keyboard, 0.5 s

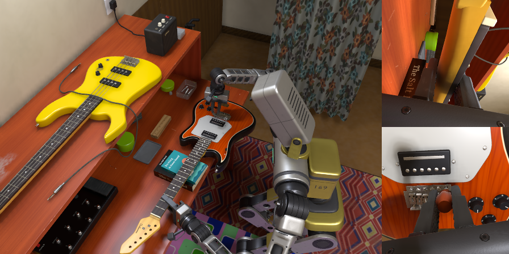R 86 1270 1294, -3 100 -5, -96 -2 28, 17. L -140 1283 800, -68 1 73, 3 -100 5, 22. Base. Camera 1368, -2 73 68, 100 3 0

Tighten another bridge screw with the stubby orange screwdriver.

R> a3 w2 k1 e33 l1 x8 L> x22
